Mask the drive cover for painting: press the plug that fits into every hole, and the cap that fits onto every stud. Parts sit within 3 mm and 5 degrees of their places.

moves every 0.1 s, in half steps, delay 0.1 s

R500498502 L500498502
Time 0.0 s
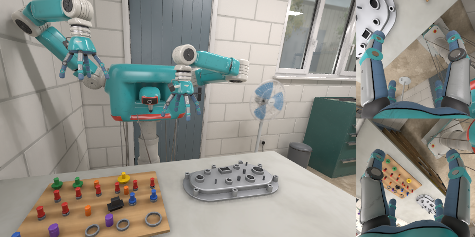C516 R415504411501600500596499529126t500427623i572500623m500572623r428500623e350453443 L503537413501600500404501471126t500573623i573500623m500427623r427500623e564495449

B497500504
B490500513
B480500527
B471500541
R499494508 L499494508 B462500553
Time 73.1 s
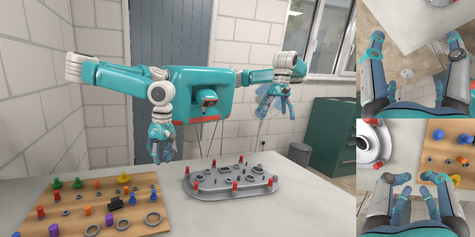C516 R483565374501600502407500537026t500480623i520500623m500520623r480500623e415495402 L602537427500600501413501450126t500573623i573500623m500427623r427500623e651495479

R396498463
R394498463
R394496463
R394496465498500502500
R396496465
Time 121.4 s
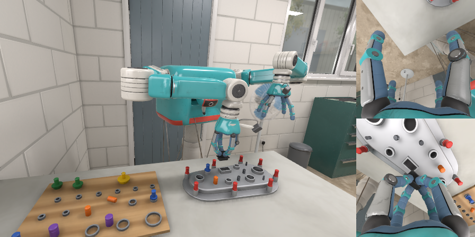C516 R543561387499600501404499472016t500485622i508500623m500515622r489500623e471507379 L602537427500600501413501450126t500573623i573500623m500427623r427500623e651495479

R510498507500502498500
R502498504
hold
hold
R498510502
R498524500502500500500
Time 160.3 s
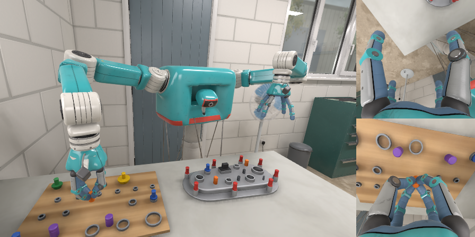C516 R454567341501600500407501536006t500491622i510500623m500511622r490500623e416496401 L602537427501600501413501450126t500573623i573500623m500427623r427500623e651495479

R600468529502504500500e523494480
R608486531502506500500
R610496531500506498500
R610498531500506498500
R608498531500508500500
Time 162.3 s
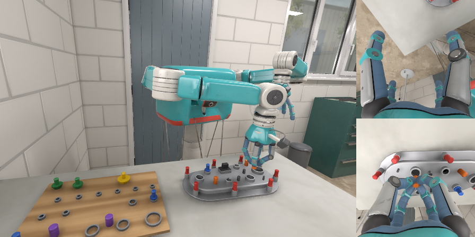C516 R569564376500600503417498556006t500491622i510500623m500511622r490500623e496507383 L602537427500600501413501450126t500573623i573500623m500427623r427500623e651495479

R545514515
R522514507498502500500
R506510502
hold
hold
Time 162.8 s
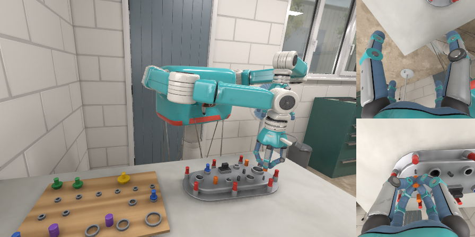C516 R575567378500600502418499558006t500491622i510500623m500511622r490500623e503509386 L602537427500600501413501450126t500573623i573500623m500427623r427500623e651495479

R498496502
hold
R500502502
R500508502498500500500
R500514502
R500512502498500500500
R500508502
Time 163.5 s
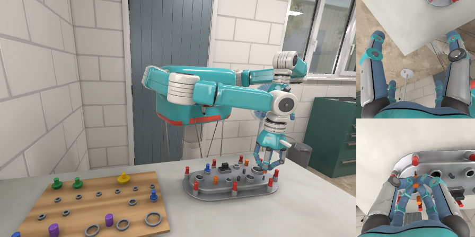C516 R575570378500600501418500558006t500491622i510500623m500511622r490500623e503510386 L602537427500600501413501450126t500573623i573500623m500427623r427500623e651495479

R500504502
R498506502
R498508502
R498510500
R500510500
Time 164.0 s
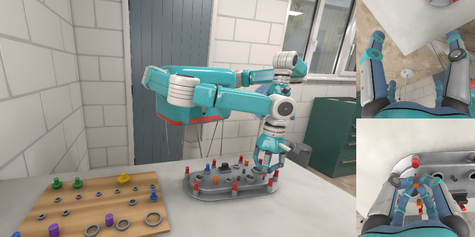C516 R575572378500600501418500558006t500491622i510500623m500511622r490500623e503512386 L602537427500600501413501450126t500573623i573500623m500427623r427500623e651495479

R500512502
R498512502
R496512502500500502500
R496514502
R496518502
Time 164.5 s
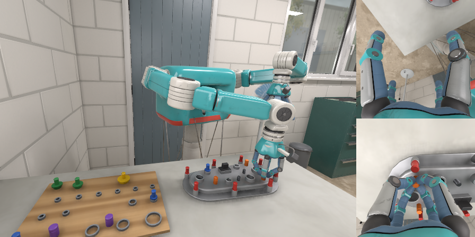C516 R575576378500600501418499558006t500491622i510500623m500511622r490500623e503513386 L602537427500600501413501450126t500573623i573500623m500427623r427500623e651495479

R494526502500500502500
R494526502
hold
R492524501
hold
Rt500522484i468500473m500469475r532500473
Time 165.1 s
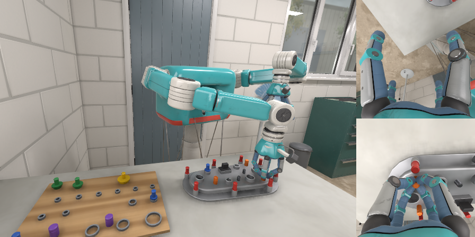C516 R575576378500600500418500558007t500491622i510500623m500511622r490500622e503514386 L602537428500600500413501450126t500573623i573500623m500427623r427500623e651495479

R494518502t500508495i487500493m500488493r513500493
R496510502t500499500i501500500m500501500r499500500
R496504502t500498500i502500500m500502500r498500500
R498498502500500500500t500497500i503500500m500503500r497500500
R498496502t500496500i503500500m500503500r497500500
Rt500490500i510500500m500509500r491500500
R498494502t500492501i508500500m500507501
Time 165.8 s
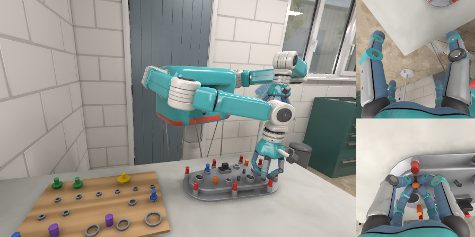C516 R575576378500600500418499558015t500486622i514500623m500515622r486500623e503513386 L602537427500600501413501450126t500573623i573500623m500427623r427500623e651495479

R500492502
R500482502
R496470500
R482458495m500501500
R465452488m500499500
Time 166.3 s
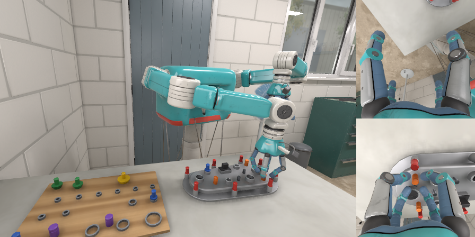C516 R575572377500600500418499558028t500479623i521500623m500521623r478500623e501510385 L602537427500600501413501450126t500573623i573500623m500427623r427500623e651495479

R435462478t500505498i493500497m500493497r507500497
R410476468t500501500i499500500m500499500r502500500
R398488463t500507497i491500496m500491496r509500496
R396494463t500512494i484500492m500484492r516500492
R394498463t500498501i502500501m500503501r498500501
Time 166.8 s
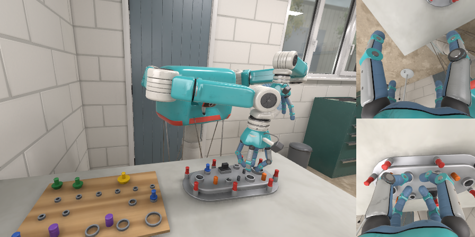C516 R554565369500600500418500558018t500483621i516500621m500515621r484500621e479506379 L602537427500600501413501450126t500573623i573500623m500427623r427500623e651495479

R394498463t500494503i507500504
R394498463m500511505
R396496463
R396496463r498500501
R394496463
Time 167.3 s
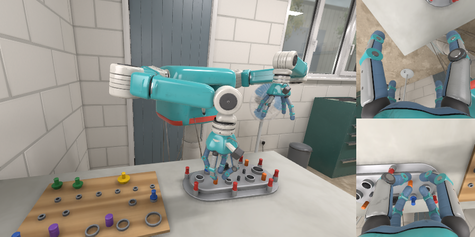C516 R526565358500600500418500558026t500480623i519500623m500519623r481500623e454504380 L602537427500600501413501450126t500573623i573500623m500427623r427500623e651495479

R394496463
R394498463
R396498463
R396496463e444484526
R394496463500502498500e446484528
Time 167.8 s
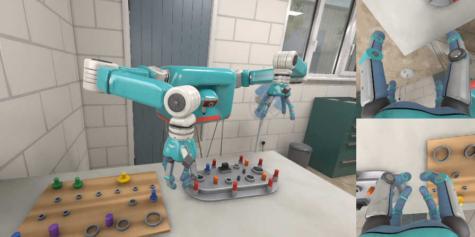C516 R498565347500600500418500558026t500480623i519500623m500519623r480500623e435501387 L602537427500600501413501450126t500573623i573500623m500427623r427500623e651495479

R394498463e454486527
R396504463500500500500e462494524
R400508465
R414516470
R433522477
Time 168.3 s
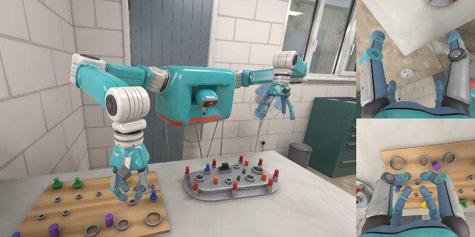C516 R471567336501600500419501558026t500480623i519500623m500519623r480500623e425500393 L602537427500600500413501450126t500573623i573500623m500427623r427500623e651495479

R461522487
R482520495
R494510500
R498502502
hold
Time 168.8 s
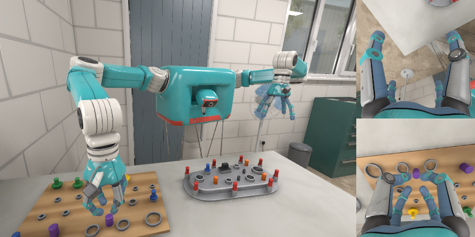C516 R463572333501600500419501558026t500480623i519500623m500519623r480500623e425502393 L602537427500600501413501450126t500573623i573500623m500427623r427500623e651495479

hold
hold
R500506502
R500516502
R498522502
R500522500
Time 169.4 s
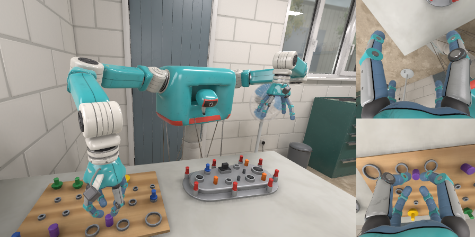C516 R464575333501600500419501558026t500480623i519500623m500519623r480500623e425503393 L602537427500600501413501450126t500573623i573500623m500427623r427500623e651495479

R500520502
R498518502t500505500i495500500m500496500r504500500
R498512502r505500500
R500504502t500505500i494500500m500495500r505500500
R500500502t500505500i494500500m500495500r505500500
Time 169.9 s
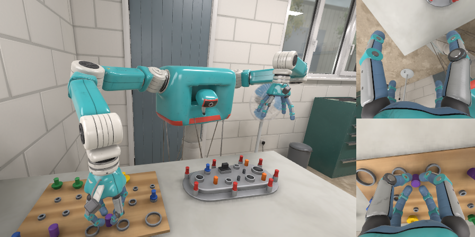C516 R463580333501600500419501558019t500484623i516500623m500517623r483500623e426505392 L602537427500600501413501450126t500573623i573500623m500427623r427500623e651495479

Rt500505500i494500500m500495500r505500500
Ri498500500m500497500r501500500
R500496500t500512493i482500489m500483490r517500490
R500488500t500523483i467500473m500468475r532500475
R500474502t500530475i460500460m500461462r540500462
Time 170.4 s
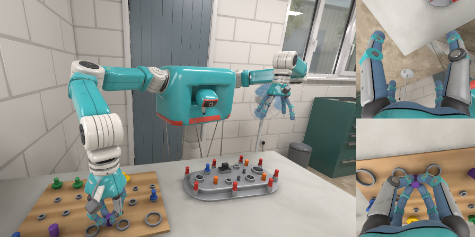C516 R464580333501600500419501558012t500488623i512500623m500513623r487500623e426505392 L602537427500600501413501450126t500573623i573500623m500427623r427500623e651495479

R506450504t500528476i461500462
R517432509i462500463m500462464r538500464
R543432521t500527477
R568444531t500527478
R584464538
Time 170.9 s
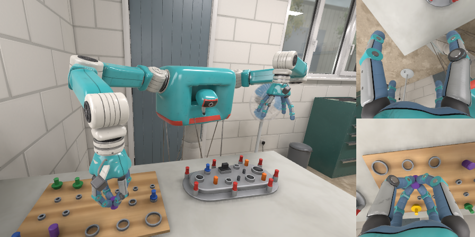C516 R470566336501600500419501558010t500489622i511500622m500513622r487500622e426499393 L602537427500600501413501450126t500573623i573500623m500427623r427500623e651495479

R593480542
R597492545
R597496545e540502477
R595498545e546502475
R595498545
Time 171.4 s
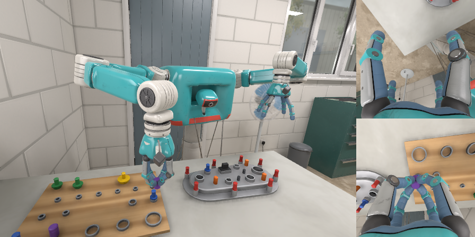C516 R495563348501600500419500558010t500489622i511500622m500513622r487500622e435500387 L602537427500600501413501450126t500573623i573500623m500427623r427500623e651495479

R595500545
R597498543
R597498545
R597496545500502500500
R595498545
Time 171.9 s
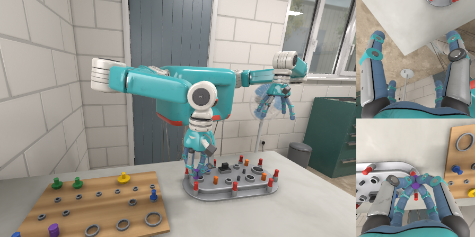C516 R521563360500600500419500558010t500489622i511500622m500513622r487500622e453503380 L602537427500600501413501450126t500573623i573500623m500427623r427500623e651495479

R595498545
R593498544
R591498542e586502496
R578504537
R562508530
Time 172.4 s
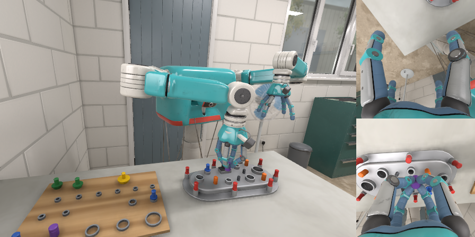C516 R546563372500600500419500559010t500489622i511500622m500513622r487500622e475505379 L602537427500600501413501450126t500573623i573500623m500427623r427500623e651495479

R537510519
R517510511
R506506504
R502502502
hold
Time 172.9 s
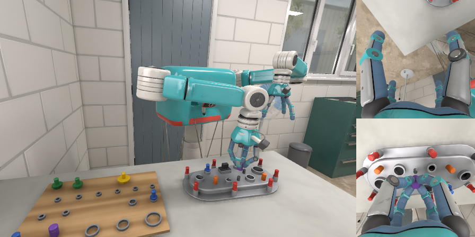C516 R554566376500600500419500559010t500489622i511500622m500513622r487500622e481506379 L602537427500600501413501450126t500573623i573500623m500427623r427500623e651495479

hold
R498504500
R498512500500500502500
R498516502
R498514502498500502500
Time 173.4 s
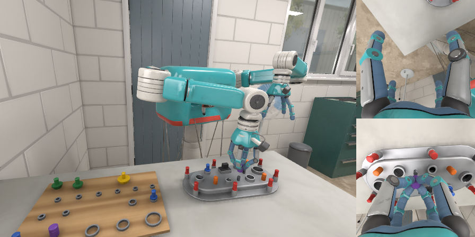C516 R553568375499600501419499559010t500489622i511500622m500513622r487500622e481508379 L602537427500600501413501450126t500573623i573500623m500427623r427500623e651495479

R498512502
R500508502
R500506502
R500508502t500526480i462501463r538501465
R500510502
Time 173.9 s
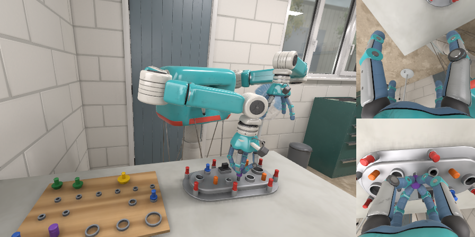C516 R553572375499600500419499559010t500489622i511500622m500513622r487500622e482509379 L602537427500600501413501450126t500573623i573500623m500427623r427500623e651495479

R498510502
R498512502
R498512502
R498512502
R496512502500500502500
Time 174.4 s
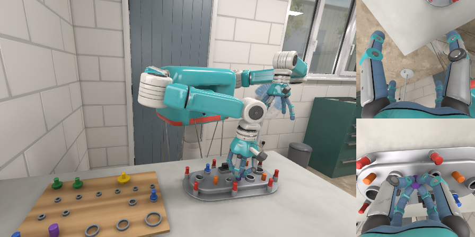C516 R553576375499600500419499559010t500489622i511500622m500513622r487500622e482511379 L602537427500600501413501450126t500573623i573500623m500427623r427500623e651495479

R496514502
R494520502
R492524501
R492526501502500504500t500527478m500463465
R492526501502500504500
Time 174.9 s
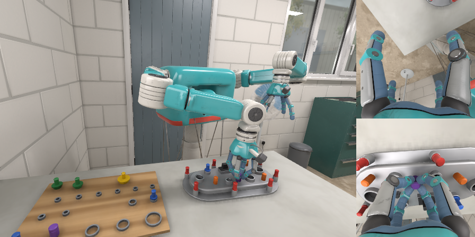C516 R554576375499600499419500559010t500489622i511500622m500512622r488500622e482512380 L602537428500600500413501450126t500573623i573500623m500427623r427500623e651495479

hold
hold
R492518501502500502500t500515491i477500485m500478486r523500486
R494512502t500500501i499500500m500499500r501500500
R496504502t500499500i501500500m500501500r499500500
R496500502500500500500t500498500i502500500m500502500r498500500
